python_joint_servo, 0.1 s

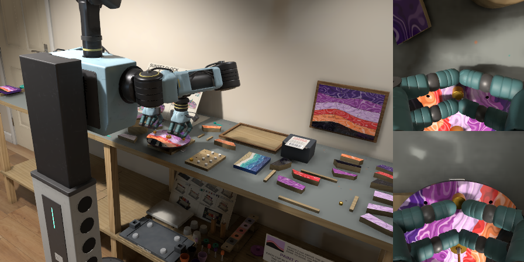R joints 97 31 -115 107 -89 68 73, 417 -93 55, -3 -1 -100, -100 -1 3, 4, tips 19 -10 109, 19 11 109, -19 6 108, -19 -6 108. L joints 93 29 -111 106 -93 70 78, 417 74 52, 0 0 -100, 100 1 0, 0, tips 19 7 108, 19 -6 109, -19 -6 108, -19 7 108. Torso joints 726. Base. Camera -676 -919 649, 77 52 -38, 57 -82 4
right.servo_j([1.691, 0.539, -2.009, 1.859, -1.548, 1.195, 1.275])
right.gripper.move(0.004)
right.move_thumb(0.019, -0.010, 0.109)
right.move_index(0.019, 0.011, 0.109)
right.move_middle(-0.019, 0.006, 0.108)
right.move_ring(-0.019, -0.006, 0.108)
left.servo_j([1.626, 0.505, -1.944, 1.853, -1.627, 1.226, 1.364])
left.gripper.move(0.000)
left.move_thumb(0.019, 0.007, 0.108)
left.move_index(0.019, -0.006, 0.109)
left.move_middle(-0.019, -0.006, 0.108)
left.move_ring(-0.019, 0.007, 0.108)
torso.move(0.726)
base.move(0.000, 0.000, 0.000)

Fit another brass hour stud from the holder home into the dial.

right.servo_j([1.677, 0.534, -2.012, 1.845, -1.547, 1.190, 1.265])
right.gripper.move(0.000)
right.move_thumb(0.019, -0.006, 0.106)
right.move_index(0.019, 0.004, 0.104)
right.move_middle(-0.019, 0.001, 0.105)
right.move_ring(-0.019, -0.001, 0.105)
left.servo_j([1.623, 0.503, -1.946, 1.851, -1.629, 1.224, 1.365])
left.move_index(0.019, -0.004, 0.108)
left.move_middle(-0.019, -0.005, 0.107)
left.move_ring(-0.019, 0.005, 0.107)
